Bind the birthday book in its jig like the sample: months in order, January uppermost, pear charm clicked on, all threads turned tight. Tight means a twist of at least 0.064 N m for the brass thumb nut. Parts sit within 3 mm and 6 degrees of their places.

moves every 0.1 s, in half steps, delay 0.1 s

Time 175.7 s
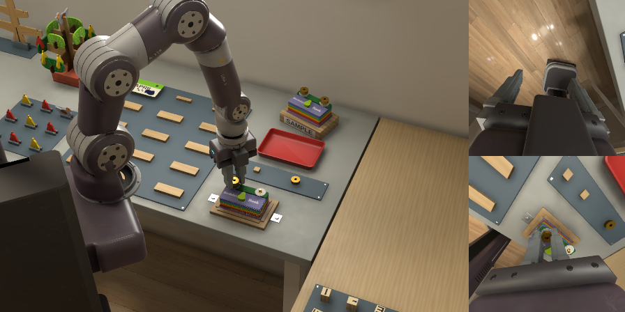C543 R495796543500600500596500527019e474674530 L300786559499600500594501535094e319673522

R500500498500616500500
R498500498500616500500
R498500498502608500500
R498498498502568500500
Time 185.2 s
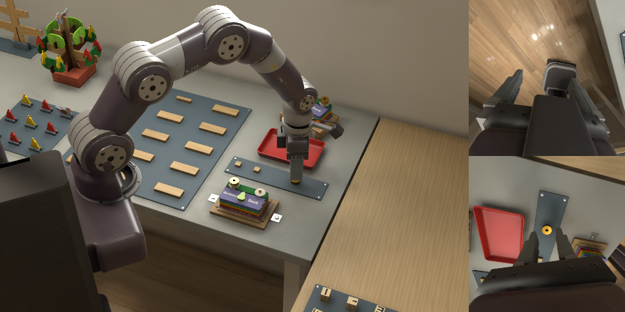C543 R531801555500600500497500400035e492690535 L300786559499600500594501535094e319673522

R500534498
R500530498
R500518498
R498508498
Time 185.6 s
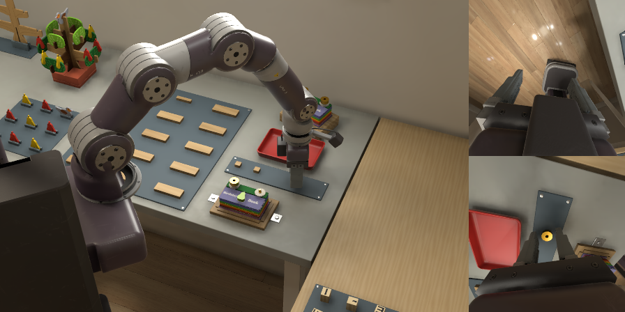C543 R531808555500600500497500400035e494694536 L300786559499600500594501535094e319673522

hold
hold
R498498498502500500480
hold
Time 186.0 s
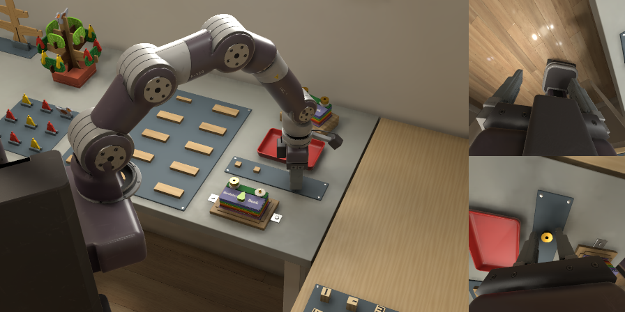C543 R531808555500600500497500400019e494694536 L300786559499600500594501535094e319673522

hold
hold
R500496498500500500495
R500488498
R498476496
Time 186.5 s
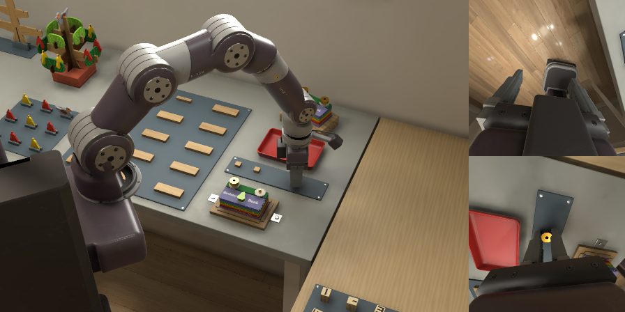C543 R531808555500600500497500400019e494694536 L300786559499600500594501535094e319673522

R492456494
R485440487
R465438473500496500500
R446446456500492500500
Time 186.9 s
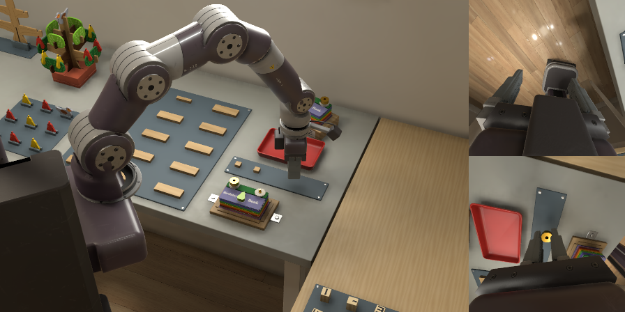C543 R528797553500600501498501400019e489684533 L300786559499600500594501535094e319673522

R430466445498488502500
R424484441498486502500
R430496445500488502500
R440500451500490500500
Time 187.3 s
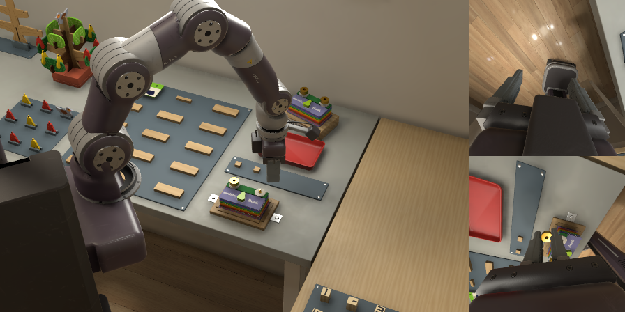C543 R513793542500600501507501400019e481675526 L300786559499600500594501535094e319673522

R457502466
R473502479498496502500
R487500487
R492498492
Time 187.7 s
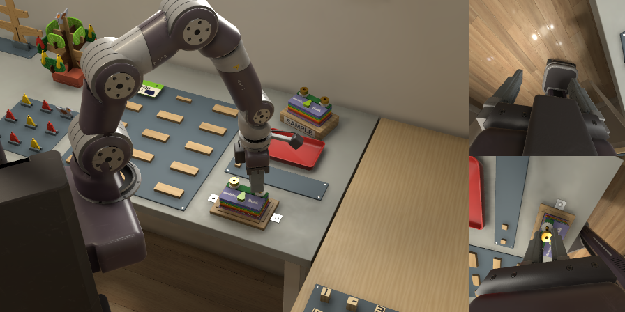C543 R507793537500600500510500401019e479673524 L300786559499600500594501535094e319673522

hold
hold
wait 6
R508502500
R514504501
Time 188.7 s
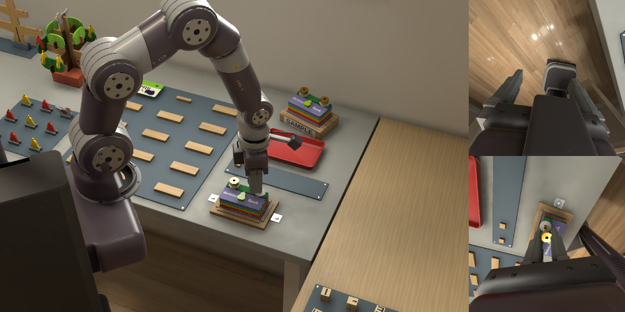C543 R507793536500600500510500401019e479673524 L300786559499600500594501535094e319673522

R514506501
R508506500
R504506500
R502506498
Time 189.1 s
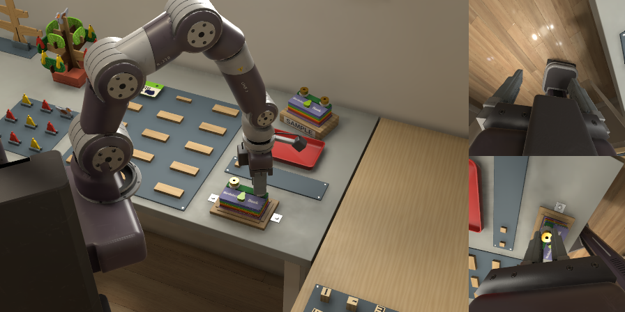C543 R509795537500600500510500401019e481675525 L300786559499600500594501535094e319673522

R500506498
R498500498500508500500
R498500498500544500500
R498502498502584500500
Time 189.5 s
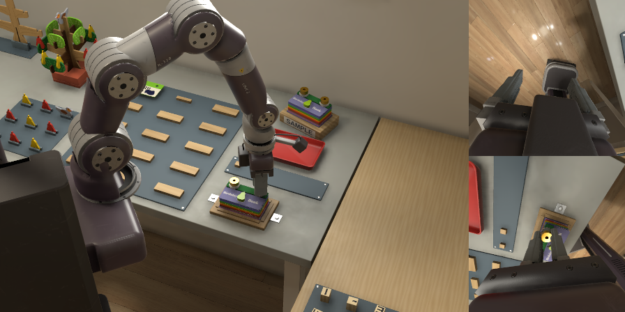C543 R509795537500600500505500400019e481675525 L300786559499600500594501535094e319673522

R498502498502606500500
R498500498500612500500
R498500498500614500500
R498500498500614500500
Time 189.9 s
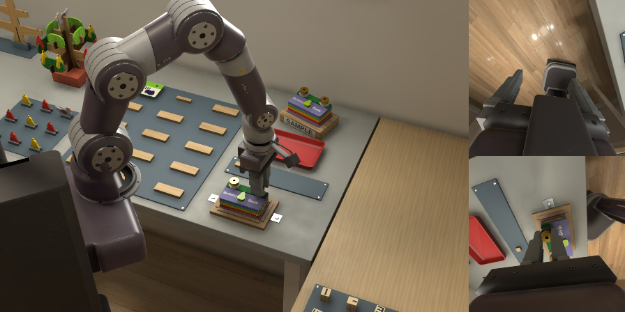C543 R509795537500600500435500424019e481675525 L300786559499600500594501535094e319673522

R498500498502612502500
R500500498502610502500
R500502498502612500500
R500500498500612500500
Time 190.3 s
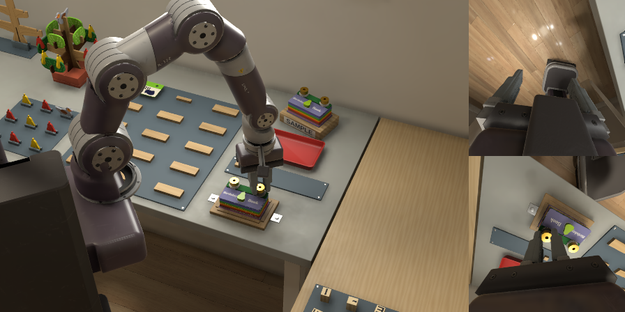C543 R509796537500600500400500494019e481675525 L300786559499600500594501535094e319673522

R498500498500612500500
R498500498502612500500
R500500498502612500500
R500500498502612502500
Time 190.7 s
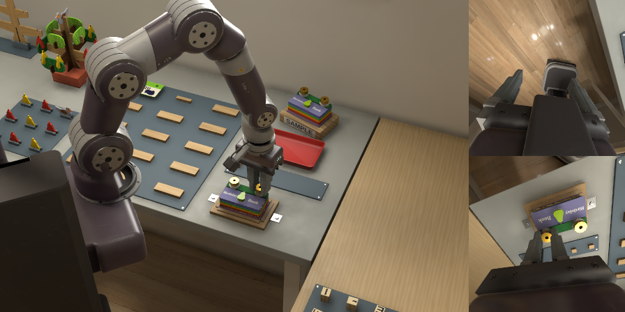C543 R509796537501600500427501569019e481675525 L300786559499600500594501535094e319673522

R500500498502610502500
R498500498502612500500
R498500498500612500500
R498500498502612500500
